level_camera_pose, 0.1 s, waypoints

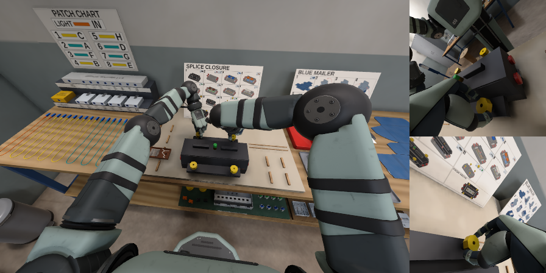R 131 480 417, 0 100 0, 66 0 75, 15, tips 12 20 104, 13 59 106, 6 37 53, -9 36 47. L -28 480 436, 1 100 0, -48 0 87, 15, tips 13 -21 104, 13 -60 106, 6 -38 52, -8 -36 46. Base. Head 6 49. Camera 582, 0 75 66, 100 0 0
R533620354500600500566500575015t500500500i500500500m500500500r500500500 L493620359501600500452500587015t500500500i500500500m500500500r500500500 B500500500 E500500

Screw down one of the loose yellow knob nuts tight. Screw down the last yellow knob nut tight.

R533620354500600500562500578021t500497500i500504500r500500501 L493620359501600500447500585021t500504500i500496500m500501501 E501500
